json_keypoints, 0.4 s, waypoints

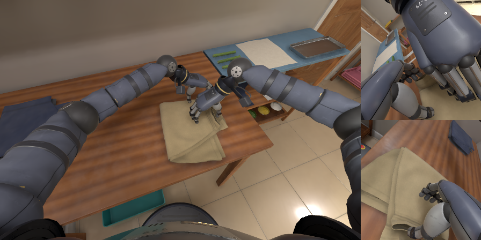R 493 -112 59, 2 -13 -99, -17 98 -13, 71, tips 15 4 124, 21 90 126, 4 90 125, -13 91 121, -28 92 108. L 599 -89 59, 3 -13 -99, -25 96 -14, 71, tips 15 -4 125, 21 -90 125, 4 -90 125, -13 -91 122, -27 -93 108. Base. Camera 122 -1 577, 57 -1 -82, -1 -100 0
{"right": {"points": [490.5, -96.3, 178.0, 500.8, -156.8, 65.2, 485.1, -67.7, 53.0], "thumb": [14.6, 3.8, 124.4], "index": [21.2, 90.1, 125.7], "middle": [3.8, 90.1, 125.0], "ring": [-12.6, 90.6, 121.4], "little": [-27.9, 92.4, 108.1]}, "left": {"points": [595.3, -73.2, 178.3, 588.2, -45.6, 53.2, 610.4, -132.8, 65.7], "thumb": [14.6, -4.0, 124.6], "index": [21.2, -89.9, 125.2], "middle": [3.6, -89.9, 125.4], "ring": [-12.9, -90.6, 122.0], "little": [-27.2, -92.8, 107.9]}, "base": [0.0, 0.0, 0.000]}

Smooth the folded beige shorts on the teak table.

{"right": {"points": [509.0, -132.3, 168.3, 519.4, -193.0, 55.6, 503.6, -103.4, 43.2], "thumb": [14.7, 4.3, 124.4], "index": [21.1, 90.4, 125.7], "middle": [3.8, 89.4, 125.0], "ring": [-12.6, 90.9, 121.4], "little": [-27.8, 92.6, 108.1]}, "left": {"points": [611.3, -92.5, 171.2, 608.1, -79.3, 43.6, 631.8, -164.3, 66.8], "thumb": [14.6, -4.6, 124.6], "index": [21.2, -90.1, 125.2], "middle": [3.6, -89.3, 125.5], "ring": [-12.9, -90.8, 122.0], "little": [-27.1, -92.9, 108.2]}}
